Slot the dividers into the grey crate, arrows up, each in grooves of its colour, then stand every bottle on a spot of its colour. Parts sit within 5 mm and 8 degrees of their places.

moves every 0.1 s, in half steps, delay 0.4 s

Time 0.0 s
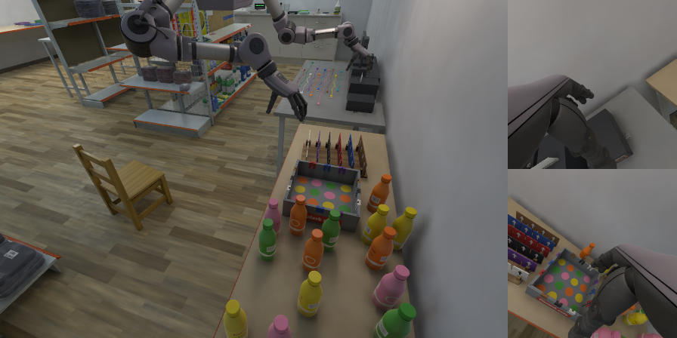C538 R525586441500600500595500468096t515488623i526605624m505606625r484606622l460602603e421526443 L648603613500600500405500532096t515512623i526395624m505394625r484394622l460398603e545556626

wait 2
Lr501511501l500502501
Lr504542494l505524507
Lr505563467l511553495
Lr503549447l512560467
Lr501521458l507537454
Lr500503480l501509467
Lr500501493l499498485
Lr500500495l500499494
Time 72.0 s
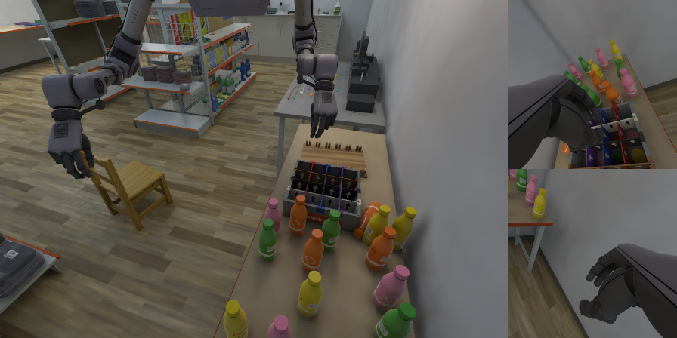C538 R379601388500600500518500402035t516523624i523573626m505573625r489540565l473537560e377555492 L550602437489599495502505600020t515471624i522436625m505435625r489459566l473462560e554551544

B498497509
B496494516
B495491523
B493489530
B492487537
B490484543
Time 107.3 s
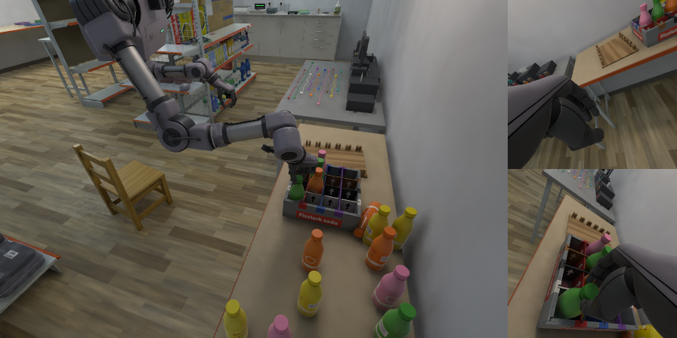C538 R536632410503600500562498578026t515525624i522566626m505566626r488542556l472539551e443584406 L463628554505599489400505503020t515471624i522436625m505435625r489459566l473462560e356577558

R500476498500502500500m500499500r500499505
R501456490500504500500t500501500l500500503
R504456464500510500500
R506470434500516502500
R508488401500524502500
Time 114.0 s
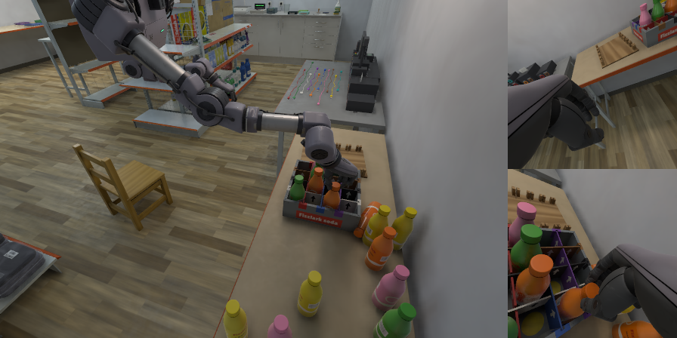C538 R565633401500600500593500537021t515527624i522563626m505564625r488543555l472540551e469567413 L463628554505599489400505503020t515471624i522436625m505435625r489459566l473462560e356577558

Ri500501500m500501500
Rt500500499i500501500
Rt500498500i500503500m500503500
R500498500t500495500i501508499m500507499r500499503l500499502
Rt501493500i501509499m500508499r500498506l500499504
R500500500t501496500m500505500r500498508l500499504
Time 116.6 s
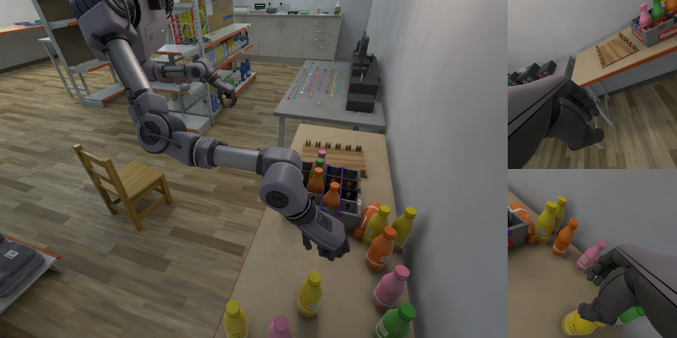C538 R537624332500600501597500476039t515519624i523574625m505574625r489540566l473538559e444569379 L463628554505599489400505503020t515471624i522436625m505435625r489459566l473462560e356577558

hold
R500500500
R500504500
R500516500
R500528502498500500500t500502500i500498500m500497500
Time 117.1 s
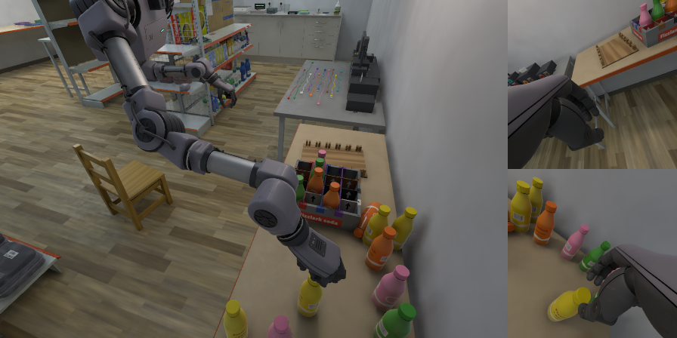C538 R533626323500600501595500468039t515519624i523574625m505574625r489540566l473538559e444565375 L463628554505599489400505503020t515471624i522436625m505435625r489459566l473462560e356577558

R502534502t500505500i500495500m500495500
R500534502m500495500
R500520500t500504500i500495500m500495500
Rt500503500i500495500m500495500
Rt500503500i500495500m500495500
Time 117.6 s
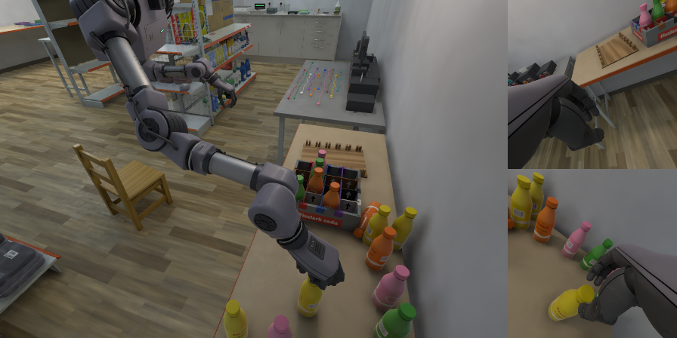C538 R533630323500600500595500468037t515520624i523572625m505573625r489540566l473538559e446566376 L463628554505599489400505503020t515471624i522436625m505435625r489459566l473462560e356577558

Rt500504500i500495500m500494500
Rt500502500i500499500m500498499
Rt501515496i500494498m500493497r500500498l500500499
Rt502527491i499488496m500488494r500500497l500500497
Rt503532488i499485495m500485493r500500497
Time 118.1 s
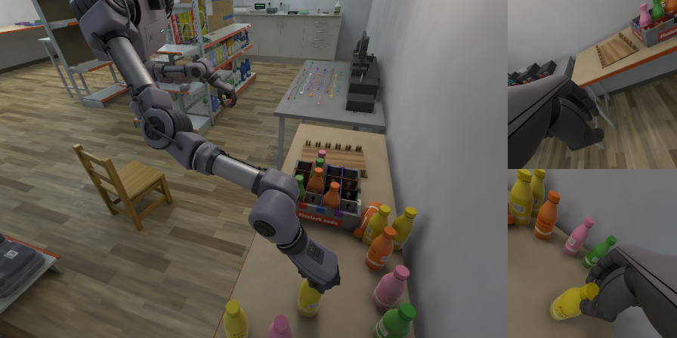C538 R533634323500600499595500468025t515525624i522565625m505566626r489540566l473538559e448565378 L463628554505599489400505503020t515471624i522436625m505435625r489459566l473462560e356577558

R500496500t503530488r500500497l500500498
R500484500t504531488i499484494m500483493r500500497l500500498
R502464500r500500497l500500498
R504434500r500500497l500500498
R504408504
R509386517502498500500r500501497l500501498
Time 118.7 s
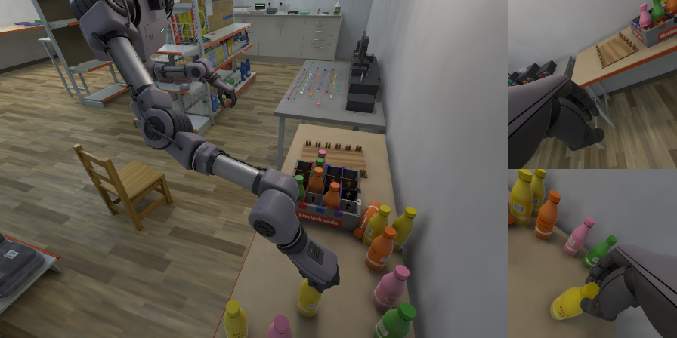C538 R533634323500600500595500468021t515528624i522564625m505565625r489540563l473538557e448565378 L463628554505599489400505503020t515471624i522436625m505435625r489459566l473462560e356577558

R514384535502494500500
R524390559502492500500
R533408580502492500500r500501499l500501498
R540426596502490500500
R542442606500488500500
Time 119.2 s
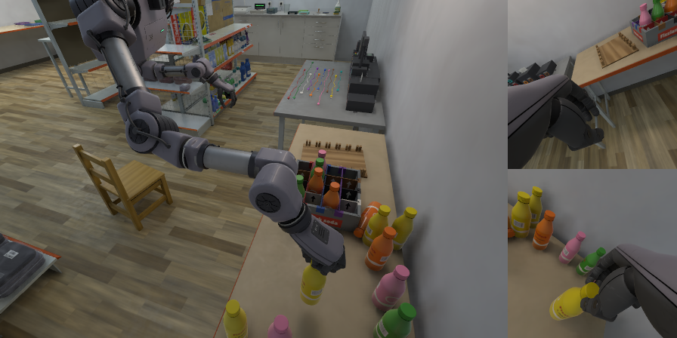C538 R534616325500600500595500468021t515528624i522563625m505564625r489540558l473538554e441565373 L463628554505599489400505503020t515471624i522436625m505435625r489459566l473462560e356577558

R545454612500486500500r500501499l500501499
R547466617502486500500
R547478615502488502500
R547486615500488502500
R547490617500486500500
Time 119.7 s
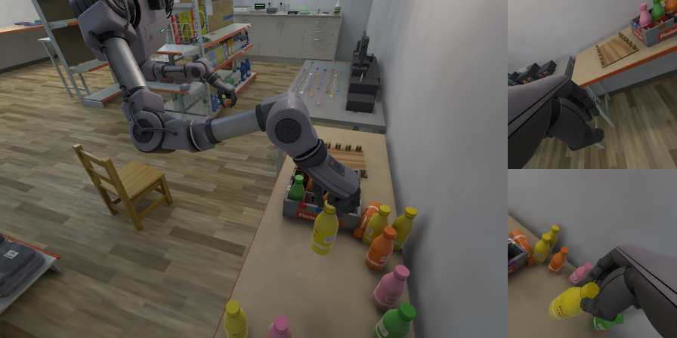C538 R542593346500600500597500476021t515528624i522563625m505564625r488542556l472540551e444566376 L463628554505599489400505503020t515471624i522436625m505435625r489459566l473462560e356577558

R547494619500486500500
R547498619500486500500
R547498617500488500500
R547498613500488500500
R542498608500488500500
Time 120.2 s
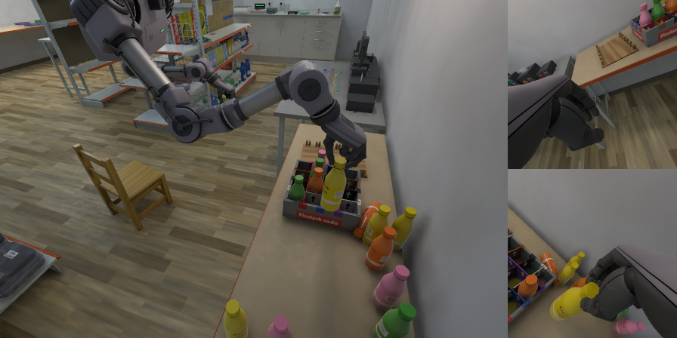C538 R555588377500600500599500488021t515528624i522563625m505564625r488543555l472540550e459571398 L463628554505599489400505503020t515471624i522436625m505435625r489459566l473462560e356577558

R533498584500490500500
R521498553
R511498523500498498500
hold
hold
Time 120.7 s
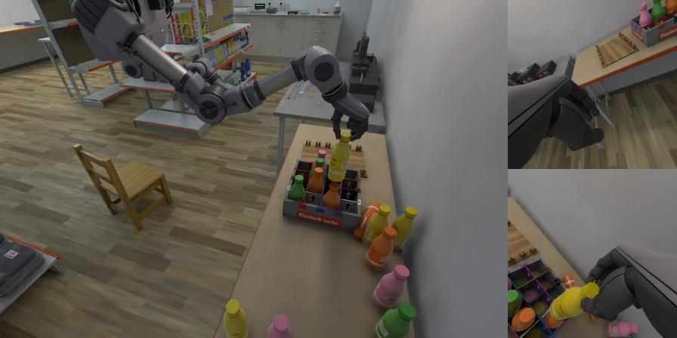C538 R567587408500600500600500500021t515528624i522563625m505564625r488543555l472540550e470568422 L463628554505599489400505503020t515471624i522436625m505435625r489459566l473462560e356577558

hold
hold
R500522500498500502500
R500550502496500502500
R500580502
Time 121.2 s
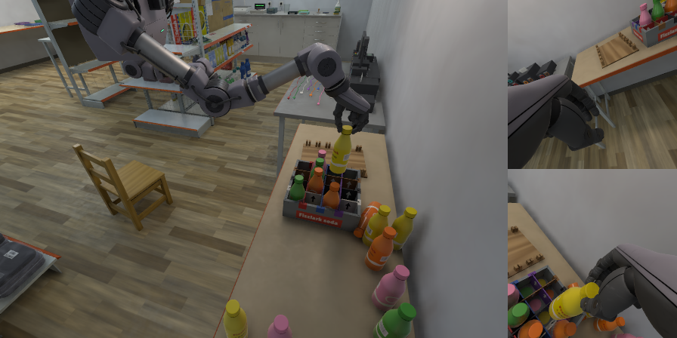C538 R570587415500600500600500502021t515528624i522563625m505564625r488543555l472540550e471566427 L463628554505599489400505503020t515471624i522436625m505435625r489459566l473462560e356577558

R500596500
R500606500
R500610500
R500612500
R500602500
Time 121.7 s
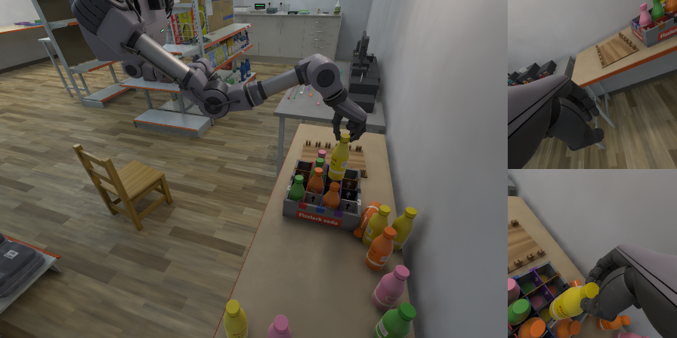C538 R570597415499600498600501502021t515528624i522563625m505564626r488543555l472540550e470568428 L463628554505599489400505503020t515471624i522436625m505435625r489459566l473462560e356577558

R502576500
R502546500
R502518500
R500504500
hold
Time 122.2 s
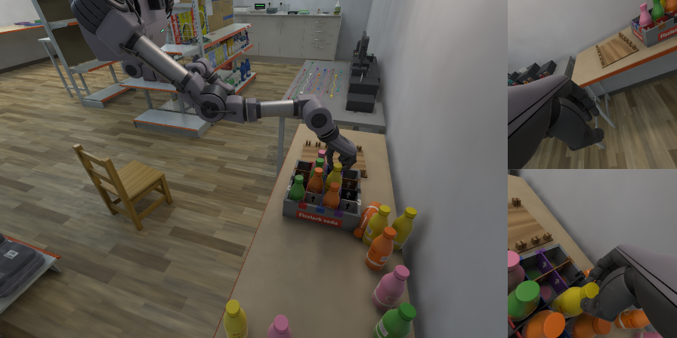C538 R570627415499600498600501502021t515528624i522563625m505564626r488543555l472540550e467571428 L463628554505599489400505503020t515471624i522436625m505435625r489459566l473462560e356577558

hold
R500498498t502516496i499492498m500491497
R500496498t500501500i500499500m500499500
Rt500499500i500501500m500501500
hold
Rt500500499i500501499m500501499
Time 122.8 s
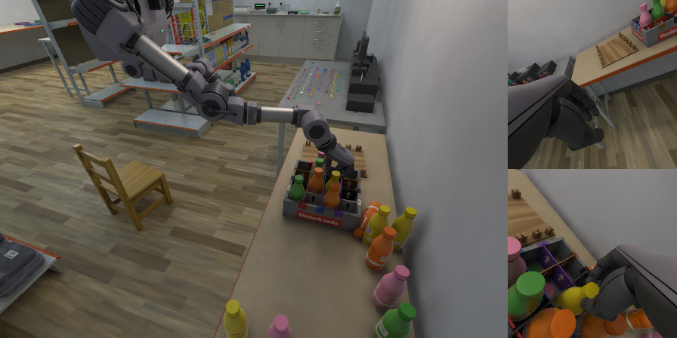C538 R570633415499600498600501502021t515528624i522563625m505564626r488543555l472540550e468570428 L463628554505599489400505503020t515471624i522436625m505435625r489459566l473462560e356577558

Ri500501500
R500498500t500496500i500505500m500505500r500500501
Rt500493500i501509500m500508500r500498505l500499504
Rt500495500i501507500r500499505l500499505
Rt500498500r500499505l500499504
R500490500m500501500r500499506l500499504
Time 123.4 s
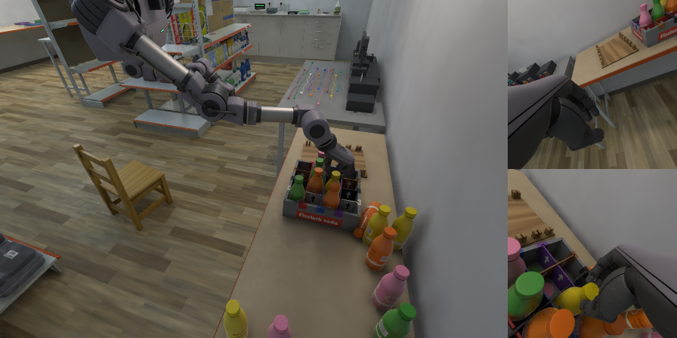C538 R570632415499600498600501502027t515525624i522566625m505567625r488543555l472540550e468570428 L463628554505599489400505503020t515471624i522436625m505435625r489459566l473462560e356577558

R498466496l500499504
R491452481500502500500l500499504
R477460451500506500500r500500501l500499502
R461478420500510500500r500500501
R448494399500514500500
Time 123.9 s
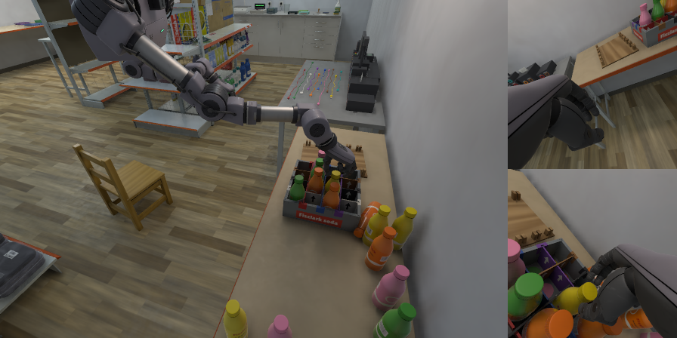C538 R570630415499600498600501502039t515520624i523574625m505574625r489540564l473539557e468570428 L463628554505599489400505503020t515471624i522436625m505435625r489459566l473462560e356577558

R441498385502516500500
R439500379502516500500
R441500381500514500500
R443500383500514500500
R441500377500516500500
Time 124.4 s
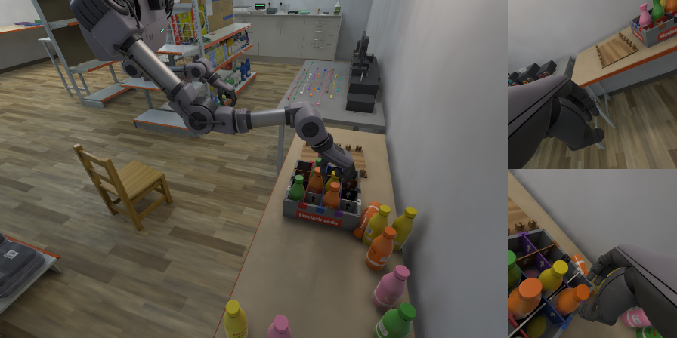C538 R561623397500600498600500494039t515520624i523574625m505574625r489540566l473538559e460577419 L463628554505599489400505503020t515471624i522436625m505435625r489459566l473462560e356577558

R441500379500516500500
R441500381502516500500
R441500381502516500500
R441500381500516500500
R439502377500516500500
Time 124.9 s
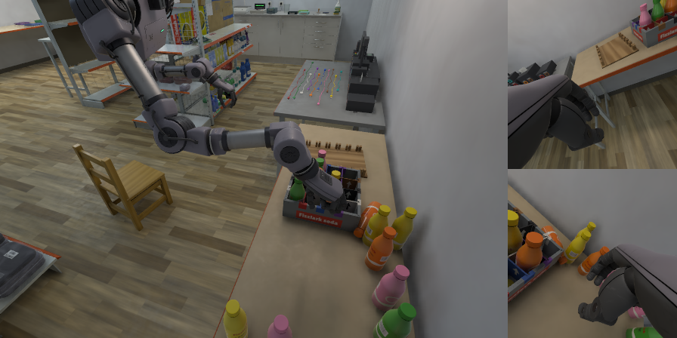C538 R545623365500600499598500480039t515520624i523574625m505574625r489540566l473538559e445579397 L463628554505599489400505503020t515471624i522436625m505435625r489459566l473462560e356577558

R441502383500516500500
R441502383500516500500
R441504383500516500500
R441506381500516500500
R448508393500514500500
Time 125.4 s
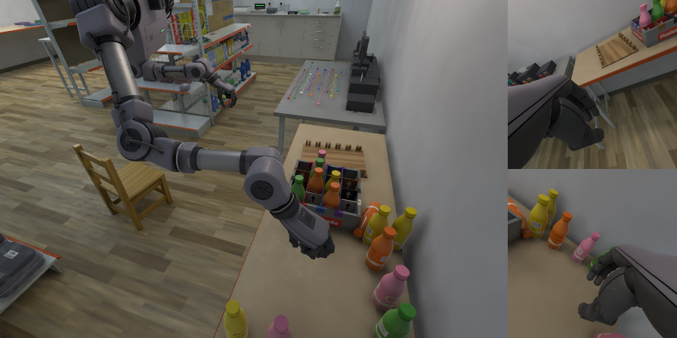C538 R529623333500600500594500466039t515520624i523574625m505574625r489540566l473538559e433572376 L463628554505599489400505503020t515471624i522436625m505435625r489459566l473462560e356577558

R461512420498510500500
R477512451
R489508481
R498502496500500500500
hold
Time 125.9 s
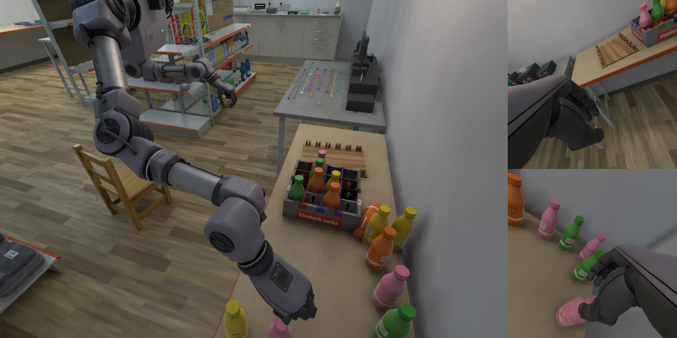C538 R514625303500600501588500453039t515520624i523574625m505574625r489540566l473538559e429562365 L463628553505599489400505503020t515471624i522436625m505435625r489459566l473462560e356577558

hold
R500510498
R500524498t500501500i500499500m500498500
R502534500500502500500t500504500i500496500m500495500
R502536502m500495500
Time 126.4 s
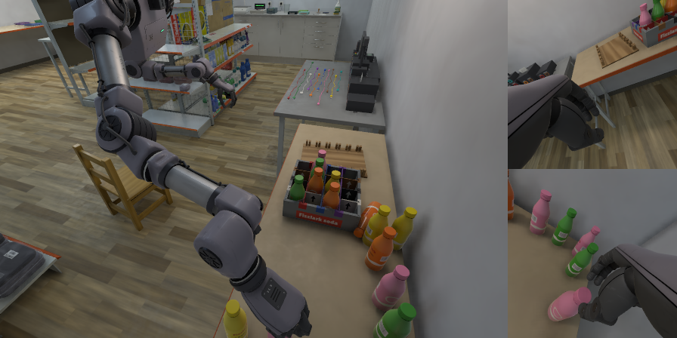C538 R512626299500600500588500452039t515520624i523574625m505574625r489540566l473538559e432560364 L463628554505599489400505503020t515471624i522436625m505435625r489459566l473462560e356577558

R500524500t500504500i500496500m500495500
R500508500t500503500i500496500m500495500
Rt500503500i500496500m500495500
R500500500t500503500i500496500m500494499
Rt500501500i500496500m500499499
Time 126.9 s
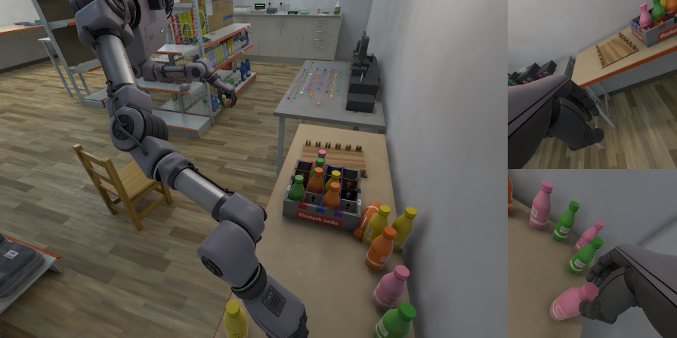C538 R512633299500600500588500452032t515523624i523570625m505570625r489540566l473538559e437561367 L463628554505599489400505503020t515471624i522436625m505435625r489459566l473462560e356577558

Rt500499500i500496500
Rt500501500i500501500m500499500
Rt501513497i500496498m500493498r500500499l500500499
Rt502520495i499493498m500490497r500500497l500500497
R500492500t502521494i499490497m500489496
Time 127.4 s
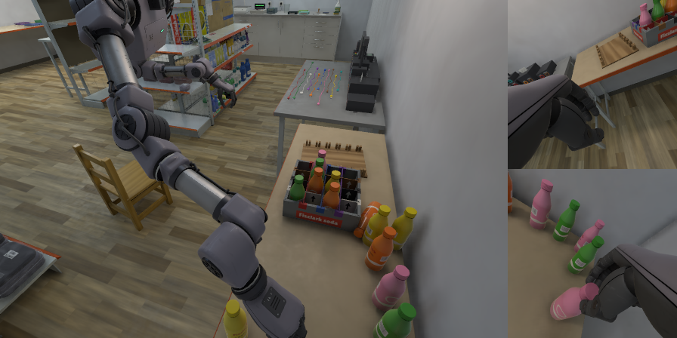C538 R512634299500600500588500452025t515525624i522565625m505566625r489540566l473538559e438561367 L463628554505599489400505503020t515471624i522436625m505435625r489459566l473462560e356577558

R500476500t502522493i499489497m500488495r500500497l500500497
R500448498t502523492i499488496m500487494r500500497l500500498
R502420500500498500500t502526491i499487496m500486494l500500498
R505392512500496500500t503529489i499486495m500484493r500500497l500500498
R508380530500494500500t503530489i499485495l500501498
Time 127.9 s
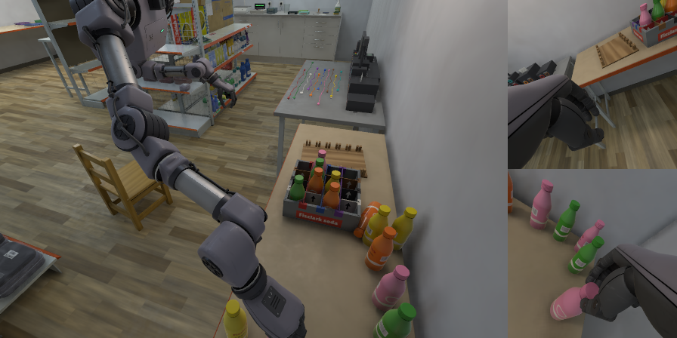C538 R512633299500600500588500452022t515527624i522564625m505565625r489540563l473538557e438561367 L463628554505599489400505503020t515471624i522436625m505435625r489459566l473462560e356577558

R513386555500488500500r500501497l500501498
R519400579502484500500l500501498
R524416599502480500500
R527434611502478500500r500501498l500501499
R527450621502476500500
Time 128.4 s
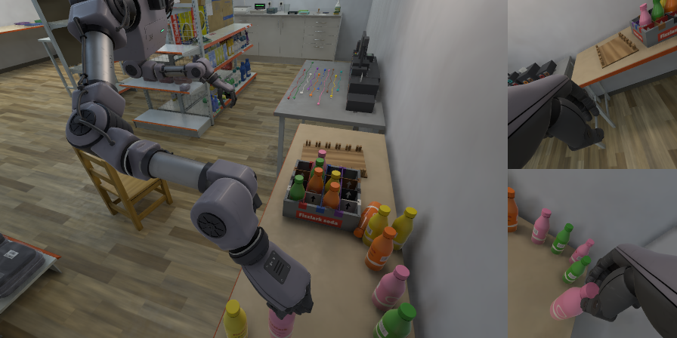C538 R513609303500600499589500455021t515528624i522564625m505564625r489540559l473538553e423555358 L463628554505599489400505503020t515471624i522436625m505435625r489459566l473462560e356577558

R527464623504474500500
R530474626502474500500
R532482626502474500500
R532490626502474500500
R532494628502474500500
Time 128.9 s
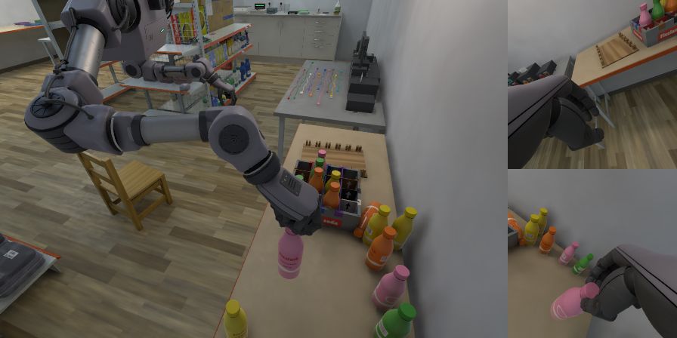C538 R519591331500600499596500472021t515528624i522564625m505564625r488542556l472539551e414546351 L463628554505599489400505503020t515471624i522436625m505435625r489459566l473462560e356577558

R532496628500474500500
R530498626500474500500
R529498624502474500500
R530498628500474500500
R532498630500474500500
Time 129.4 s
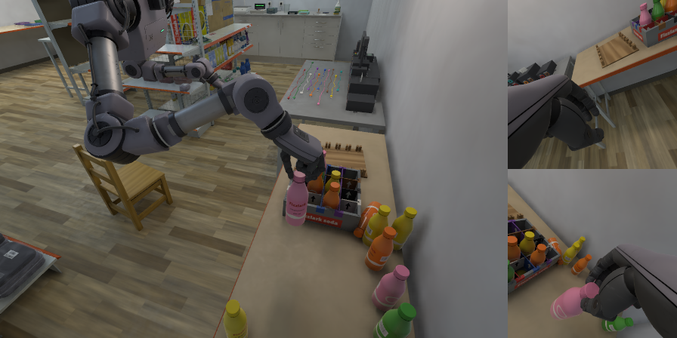C538 R527588365500600500600500496021t515528624i522564625m505564625r488542556l472539551e424564364 L463628554505599489400505503020t515471624i522436625m505435625r489459566l473462560e356577558

R530498626500474500500
R529498624500474500500
R527498619500476502500
R524498599500480502500
R518498571500486500500
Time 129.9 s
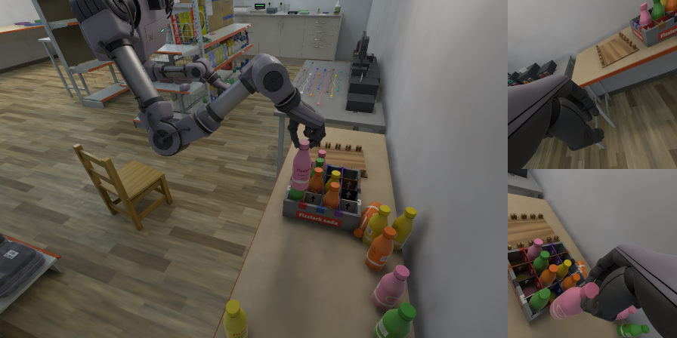C538 R535587399500600500598500520021t515528624i522564625m505564625r488542556l472539551e442581396 L463628554505599489400505503020t515471624i522436625m505435625r489459566l473462560e356577558

R508498536
hold
hold
hold
hold
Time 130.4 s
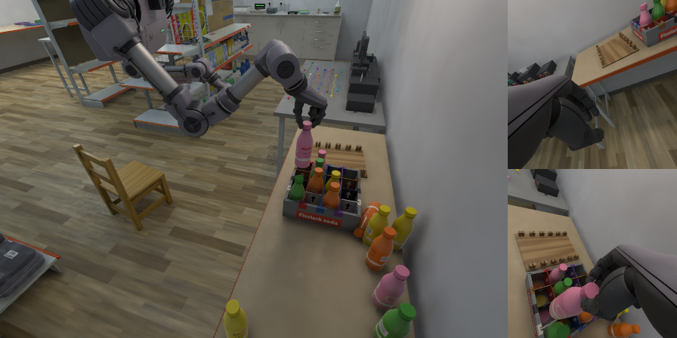C538 R541587424500600500593500537021t515528624i522564625m505565625r488542556l472539551e453582425 L463628554505599489400505503020t515471624i522436625m505435625r489459566l473462560e356577558

hold
R500522500
R502550500t505529488i499486495m500483492r500501500l500501499
R500582502500500502500
R500598500
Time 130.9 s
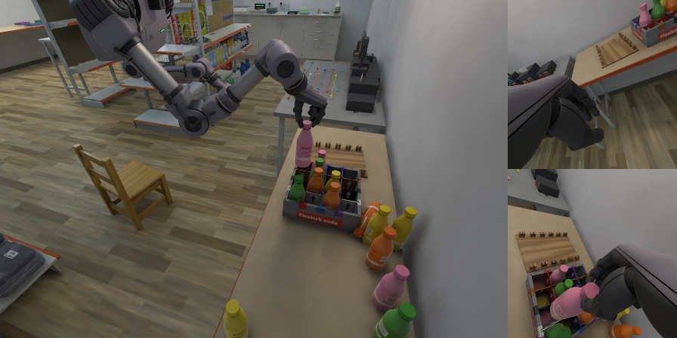C538 R541587425500600500593500536021t515528624i522564625m505565625r488542556l472539551e453582427 L463628554505599489400505503020t515471624i522436625m505435625r489459566l473462560e356577558

R500606500
R500612500
R500608500
R500602500
R500578500
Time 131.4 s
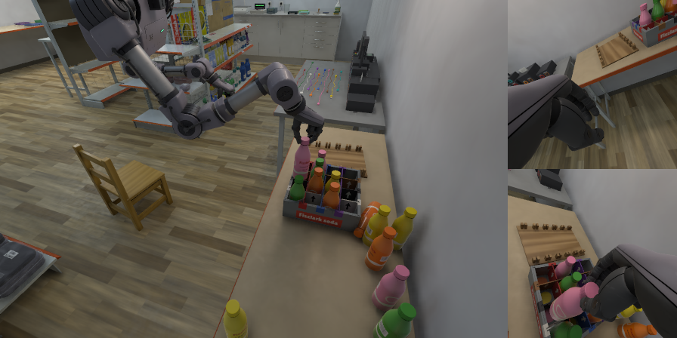C538 R541606425499600500593501536021t516528624i522564625m505564625r488543556l472540550e447585427 L463628554505599489400505503020t515471624i522436625m505435625r489459566l473462560e356577558

R500546500t502529489
R502520500
hold
hold
hold
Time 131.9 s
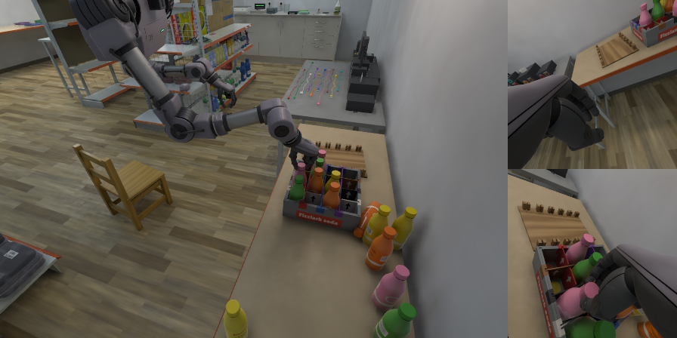C538 R541631425499600500593501537021t516528624i522564625m505564625r488543556l472540550e441588427 L463628554505599489400505503020t515471624i522436625m505435625r489459566l473462560e356577558

R500498500t501515496i499493498m500491497
R500496500t501500500i500499500m500499500
R500496500t500499500i500501500m500501500
hold
Ri500501500m500501500
Rt500500499i500501500
Rt500496500i500505500m500505500
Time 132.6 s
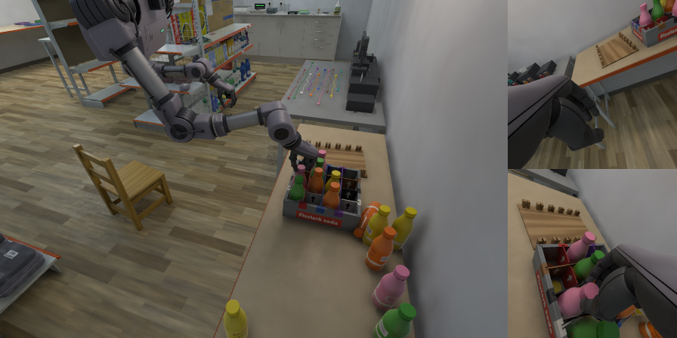C538 R541632425499600500593501536024t516526624i522565625m505565626r488543556l472540550e441589427 L463628554505599489400505503020t515471624i522436625m505435625r489459566l473462560e356577558

Rt500493500i501508500m500509499r500498505l500499504
Rm500507499r500497506
Rt499497500i500503500m500503500r500498507l500499504
R500496498t499500500r500499505l500499504
R498476496500502500500r500500504l500499504
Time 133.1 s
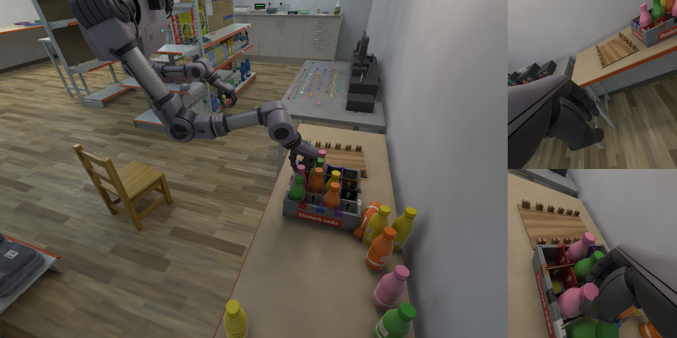C538 R541632425499600500593501536031t516523624i522569625m505569626r488543556l472540551e441589427 L463628554505599489400505503020t515471624i522436625m505435625r489459566l473462560e356577558

R495456490500508500500l500499504
R486458471500518500500l500499502
R477470447500530500500
R466486426500542500500
R461496414500550500500
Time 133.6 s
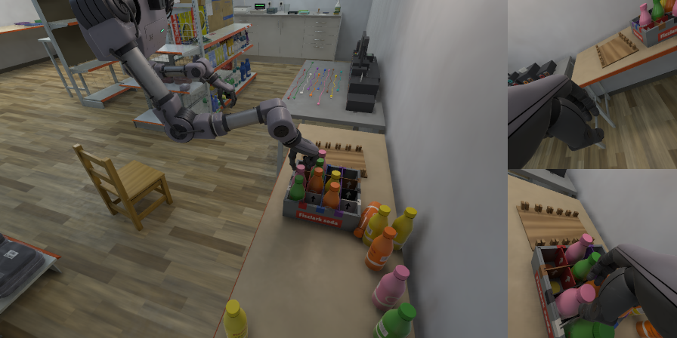C538 R541629424499600500594501535039t515519624i523574625m505574625r489540565l473538558e441589427 L463628554505599489400505503020t515471624i522436625m505435625r489459566l473462560e356577558

R459500408500554500500
R459500410498554500500
R459500412498554500500
R459502412500554500500
R461500410500554500500
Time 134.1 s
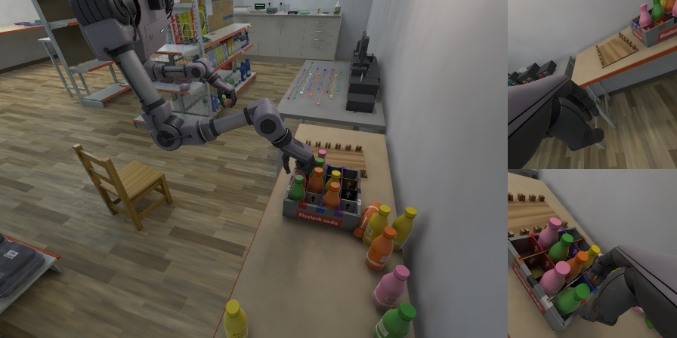C538 R533623407500600500600500501039t515519624i523574625m505574625r489540566l473538559e432591420 L463628554505599489400505503020t515471624i522436625m505435625r489459566l473462560e356577558

R461500410500554500500
R459500410500554500500
R459500410498554500500
R459500408498556502500
R459500408500556502500
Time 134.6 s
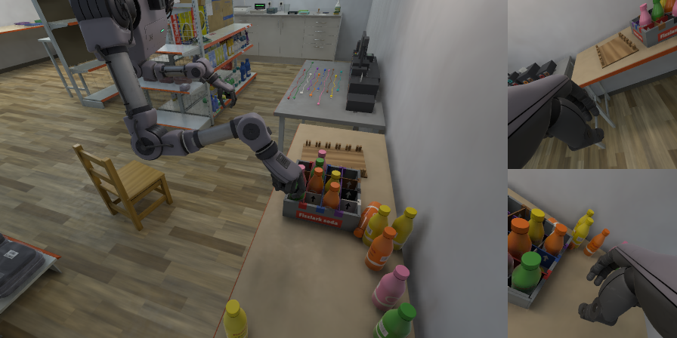C538 R522623383500600500588500453039t515519624i523574625m505574625r489540566l473538559e422591407 L463628554505599489400505503020t515471624i522436625m505435625r489459566l473462560e356577558

R459502410500554500500
R459502408498554500500
R459500410498554500500
R461498408500556500500
R459500408500556500500
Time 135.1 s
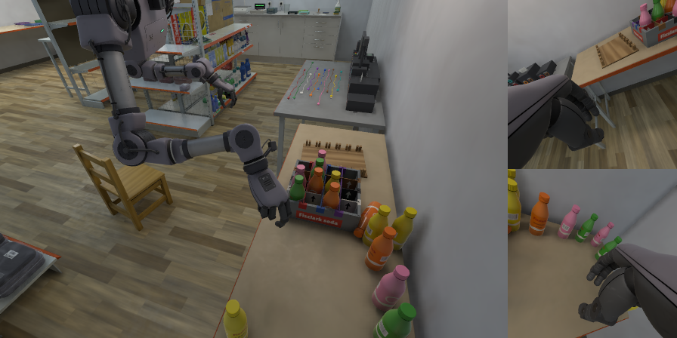C538 R511623359500600501554501416039t515519624i523574625m505574625r489540566l473538559e417587393 L463628554505599489400505503020t515471624i522436625m505435625r489459566l473462560e356577558

R461502412500554500500
R459504412498554502500
R459502410498554502500
R461504412498552500500
R461506414500550500500
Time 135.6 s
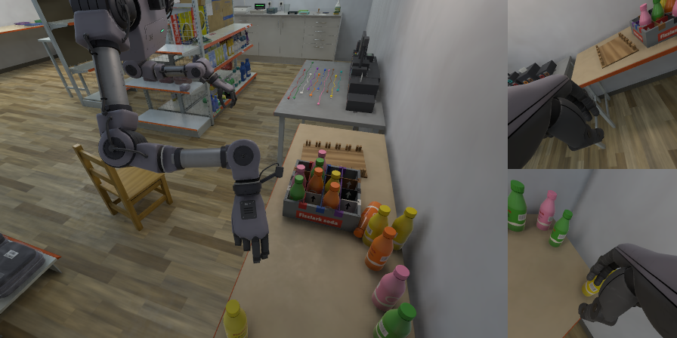C538 R500624335500600501507501400039t515519624i523574625m505574625r489540566l473538559e417580380 L463628554505599489400505503020t515471624i522436625m505435625r489459566l473462560e356577558

R466510430500540500500
R477510449498528500500
R486510475
R498504492500504502500
R500500500
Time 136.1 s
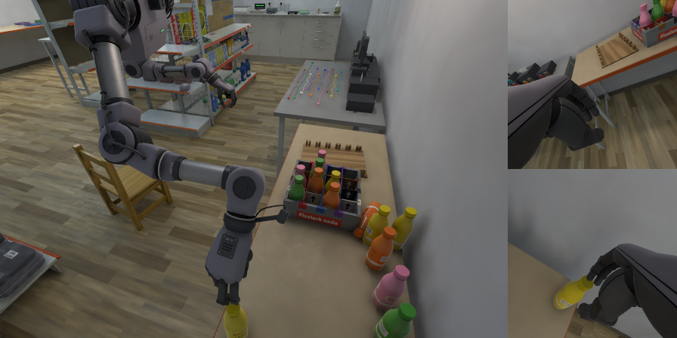C538 R489625312500600501460501408039t515519624i523574625m505574625r489540566l473538559e424572372 L463628554505599489400505503020t515471624i522436625m505435625r489459566l473462560e356577558

hold
R500502500498500500500
R502512498
R504524496t500501500i500499500m500498500
R504534498t500504500i500496500m500495500
